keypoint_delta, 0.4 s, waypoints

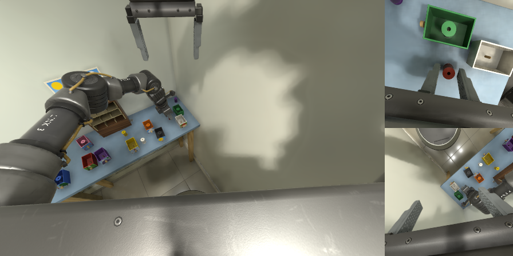R -52 156 317, 0 100 0, -100 0 -6, 110. L -145 638 514, 18 98 11, 54 0 -84, 34. Base. Camera 670, 0 84 55, 100 0 0

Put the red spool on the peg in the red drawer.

R500500500 L500500500492500513508500488 B500500500
